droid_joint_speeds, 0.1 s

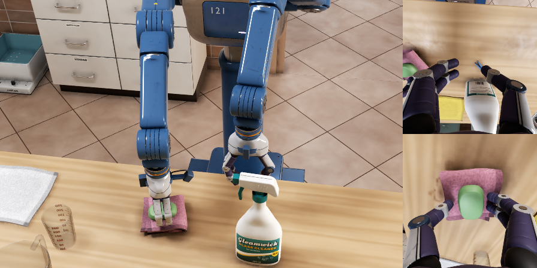R joints 103 -13 39 3 -66 -7, 682 -98 43, -6 -2 -100, 95 32 -7, 62, tips 0 -40 146, 12 39 146, -12 39 147. L joints 130 -16 76 12 -53 -85, 624 110 126, 0 0 -100, 0 100 0, 40, tips 0 30 145, 12 -28 147, -12 -28 147. Torso joints 777. Camera 1586 227 1113, -73 -17 -66, -19 98 -5

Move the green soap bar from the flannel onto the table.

[-0.01, 0.00, -0.01, 0.00, -0.01, 0.00, 0.51, 0.000, 0.000, 0.000, 0.000, 0.000, 0.000, 0.000, 0.000, 0.000, 0.00, 0.00, 0.00, 0.00, 0.00, 0.00, 0.68, 0.000, 0.000, 0.000, 0.000, 0.000, 0.000, 0.000, 0.000, 0.000, 0.000]
